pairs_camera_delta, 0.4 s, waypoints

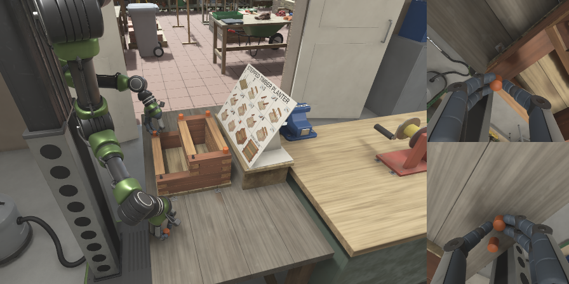R -165 306 908, 5 75 66, -51 59 -62, 16, tips 0 -17 146, 12 18 146, -12 16 147. L -276 -49 1240, -3 81 58, 86 32 -40, 10, tips 0 14 144, 12 -12 146, -12 -14 146. Base. Camera 1626, 1 -81 -59

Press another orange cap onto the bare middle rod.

R: position x=+0 y=+1 z=+1 rotation rx=-0.1 ry=+0.0 rz=+0.1 grip=-16 thumb thumb_x=+0 thumb_y=+20 thumb_z=-8 index index_x=+0 index_y=-14 index_z=-5 middle middle_x=+0 middle_y=-16 middle_z=-6 | L: position x=-2 y=+9 z=+6 rotation rx=+0.0 ry=-0.1 rz=+0.2 grip=-10 thumb thumb_x=+0 thumb_y=-30 thumb_z=-18 index index_x=+0 index_y=+24 index_z=-12 middle middle_x=+0 middle_y=+28 middle_z=-13 | base forward=+0 left=+0 turn_left=+0.0
